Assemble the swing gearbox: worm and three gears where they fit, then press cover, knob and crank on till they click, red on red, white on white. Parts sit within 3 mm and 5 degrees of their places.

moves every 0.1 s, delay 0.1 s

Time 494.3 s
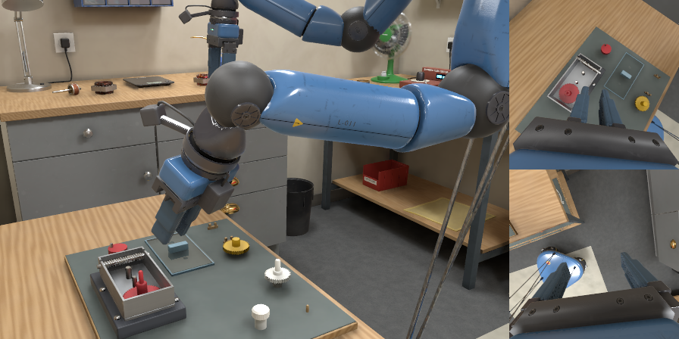C518 R479541547492600500464497593094e558511533 L473572407458585532561500579022e576529413

L531510535500509500500
L531511535500509500500
L531511534500509500500
L527509530501508500500
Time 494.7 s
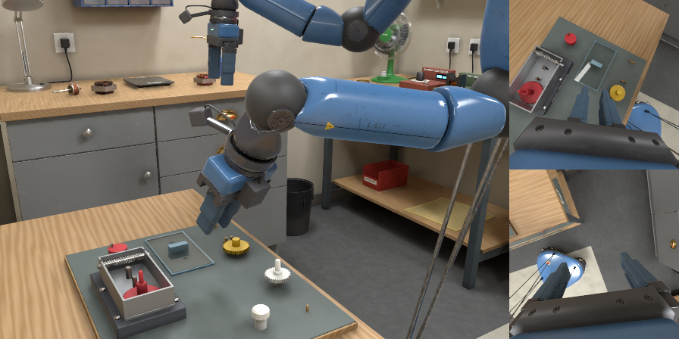C518 R479541547492600500464497593094e558511533 L485576420462585536570501572022e585530416

L522508525501507500500
L516506517500505500500
L511504511500503500500
L505502506
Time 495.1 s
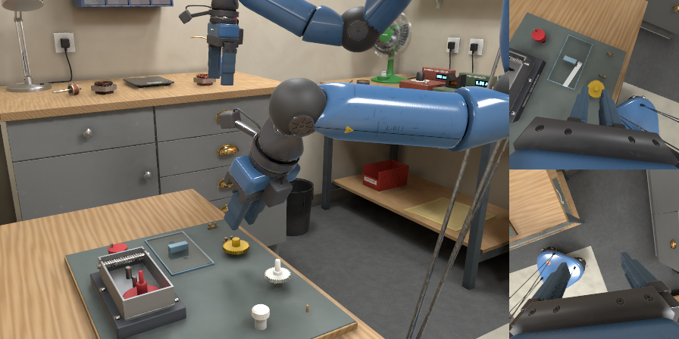C518 R479541547492600500464497593094e558511533 L494579430465585540576501565022e594529417

hold
L501500501
hold
hold
L500504502500500500516
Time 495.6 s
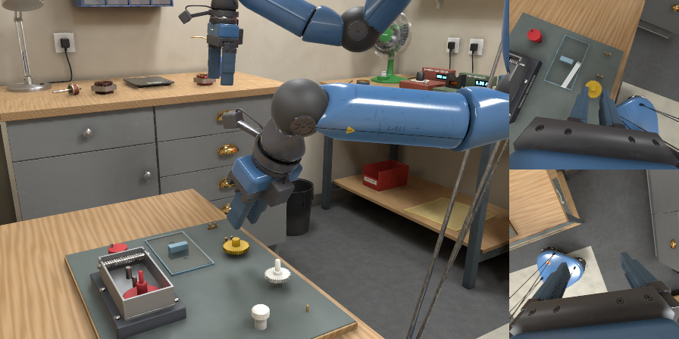C518 R479541547492600500464497593094e558511533 L494580431466585540577500564022e595529417

L499508504
L497512507
L495515508
L494516508
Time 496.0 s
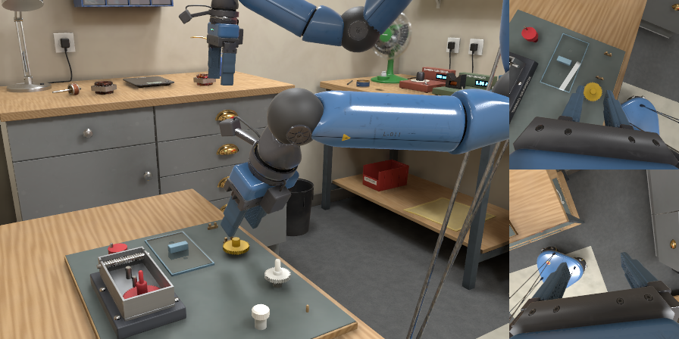C518 R479541547492600500464497593094e558511533 L493584433466585541577500564038e594529417

L495515508
L497511506
L498507504
L500504503
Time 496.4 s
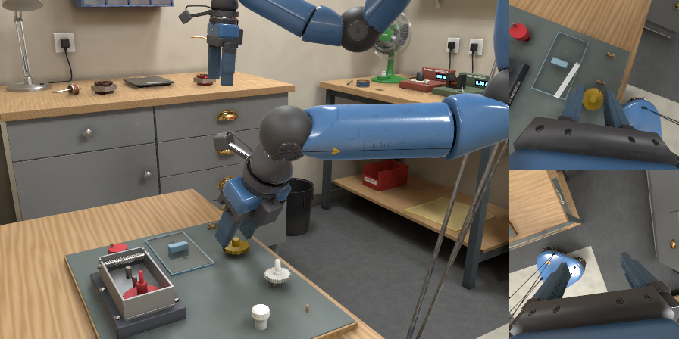C518 R479541547492600500464497593094e558511533 L490589435466585541577500564038e591529417

hold
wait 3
L501500500500500500462
hold
hold
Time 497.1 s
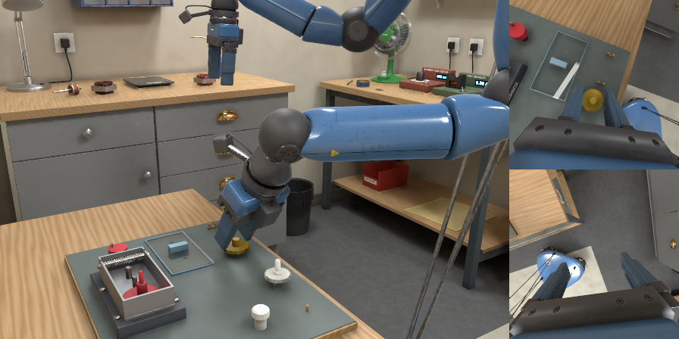C518 R479541547492600500464497593094e558511533 L490590435466585541577500564038e591530417

hold
hold
hold
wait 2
L500495501
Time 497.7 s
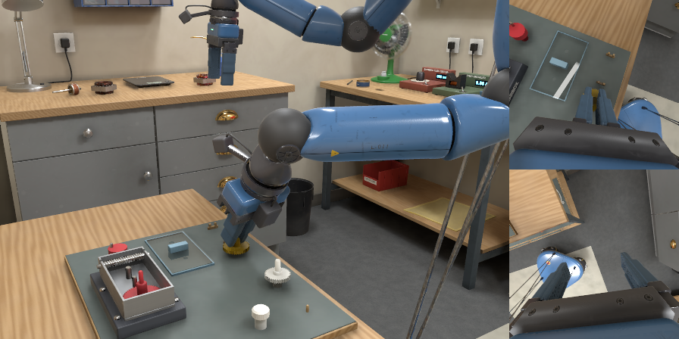C518 R479541547492600500464497593094e558511533 L490590435466585541577500564012e591530417

L499489499
L496484496
L492481491
L487479486
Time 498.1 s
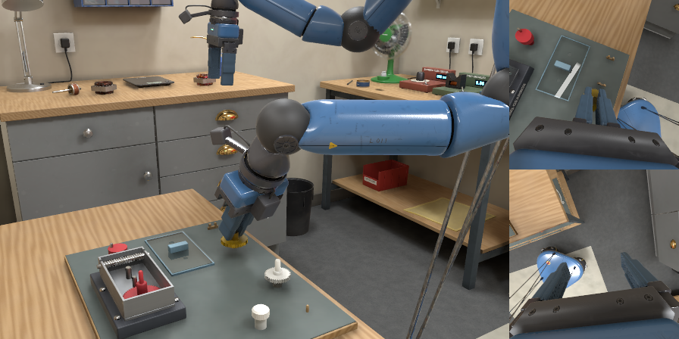C518 R479541547492600500464497593094e558511533 L488584434466585541576500564012e589530417

L482481480
L476485475
L473489471
L471493469
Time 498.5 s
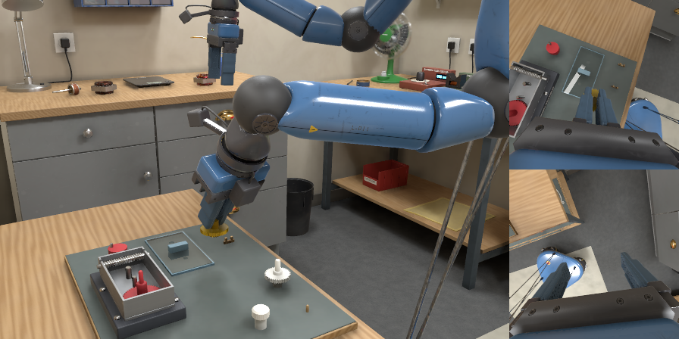C518 R479541547492600500464497593094e558511533 L479577424466585541577500564012e577529415

L470496468
L471499468
L473501470
L477502474
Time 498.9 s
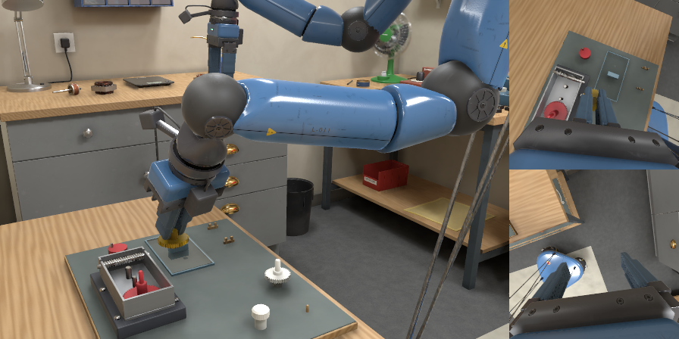C518 R479541547492600500464497593094e558511533 L467575411466585541577500564012e565527410

L481503479
L487503486
L493503492
L498501497
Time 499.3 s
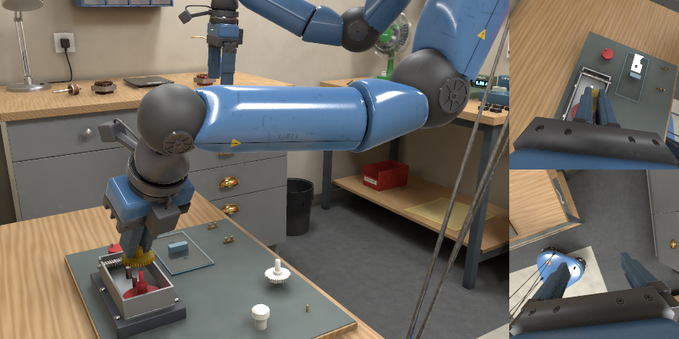C518 R479541547492600500464497593094e558511533 L458577401466585541577500564012e554522405

hold
hold
L501500501
hold
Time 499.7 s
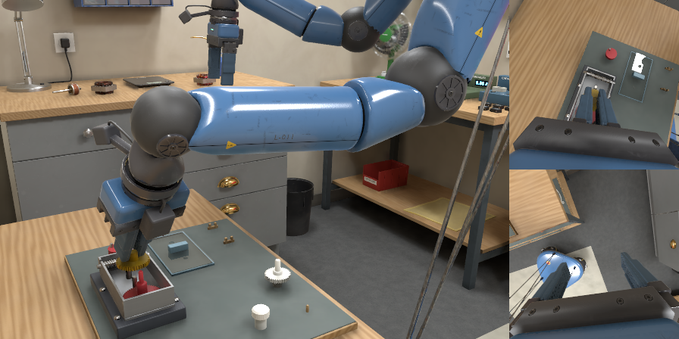C518 R479541547492600500464497593094e558511533 L457577400466585541577500564012e553522404

hold
hold
L501505501
L501511501
L501513501
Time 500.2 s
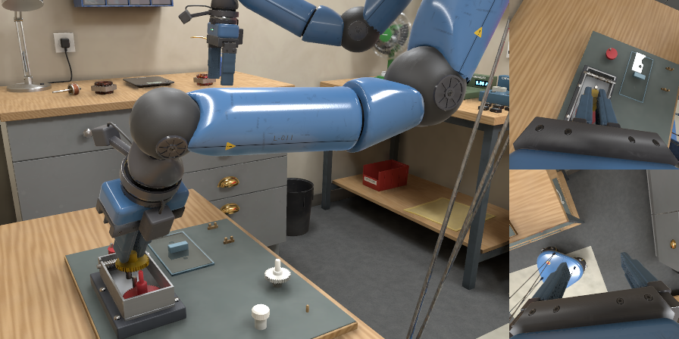C518 R479541547492600500464497593094e558511533 L457579400466585541577500564012e553522404

L501512500
L502511500
L501509501
L501505501
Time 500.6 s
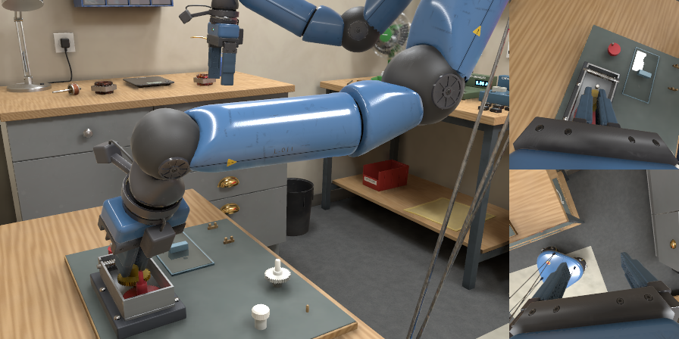C518 R479541547492600500464497593094e558511533 L457584400466585541577500564012e552522404

hold
hold
hold
L501503501499500500510
L501503501499500500509
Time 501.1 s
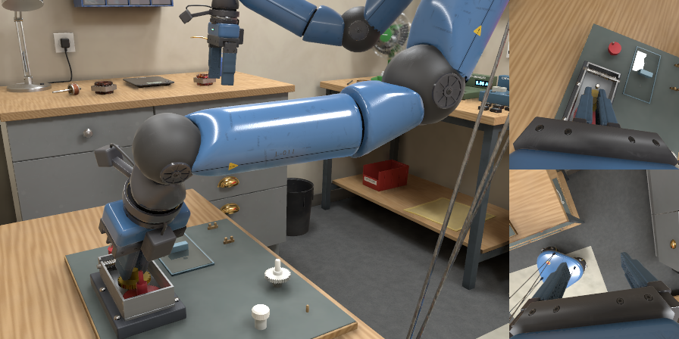C518 R479541547492600500464497593094e558511533 L457584400466585541577500564012e552522404

hold
hold
hold
hold
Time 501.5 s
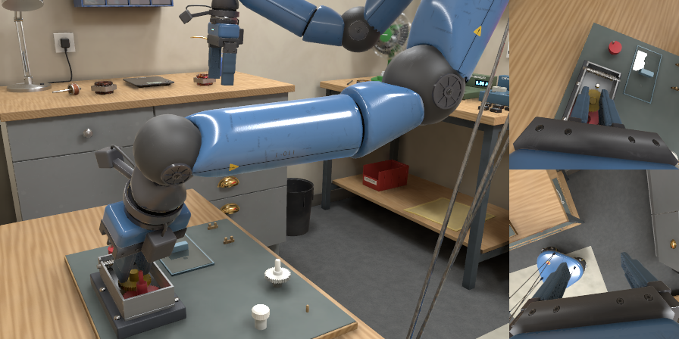C518 R479541547492600500464497593094e558511533 L457585400466585540577500564021e552522404

hold
L502500501500500500500
hold
hold
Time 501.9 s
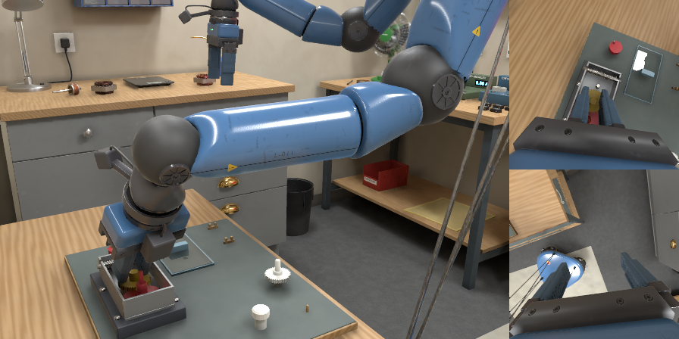C518 R479541547492600500464497593094e558511533 L457585400466585540577500564021e552522404

hold
L505494501500501500500
L510487502500502500500
L517485503500503500500
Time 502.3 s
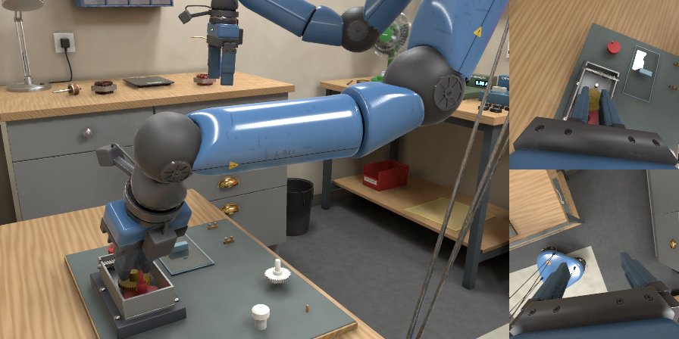C518 R479541547492600500464497593094e558511533 L459582400467585541578500563021e554523405

L525486504500504500500
L535488505500506500500
L543491505500508500500
L548497506499510500500
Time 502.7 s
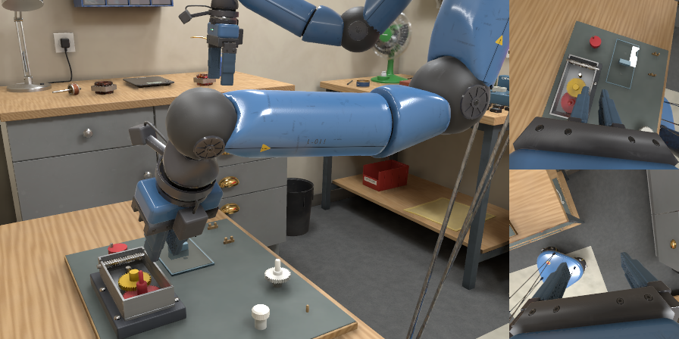C518 R479541547492600500464497593094e558511533 L470577402470585543582500558021e562525407

L551503507499510499500
L553506507500510499500
L552506507500510500500
L546505506500509500500
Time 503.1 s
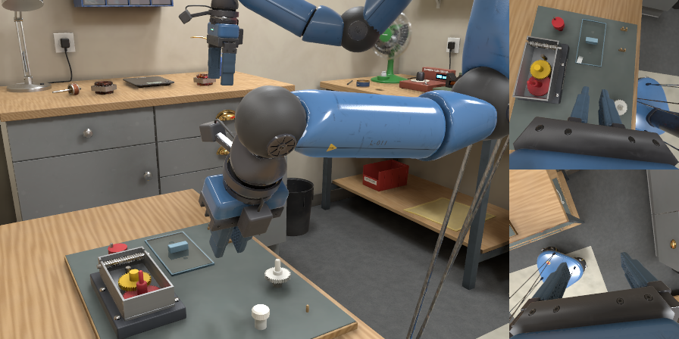C518 R479541547492600500464497593094e558511533 L495578405477586547590501543021e582529414

L537504505500508499500
L526504504500506499500
L517503503
L509502502500502500500
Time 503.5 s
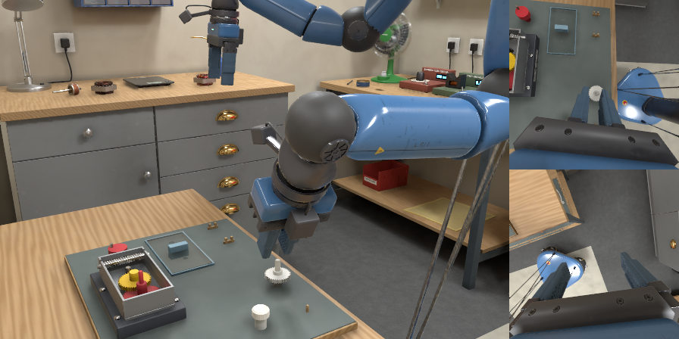C518 R479541547492600500464497593094e558511533 L507579406482586548594500535021e588530417

L504501501
hold
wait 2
L500502502500500500515
L500505504
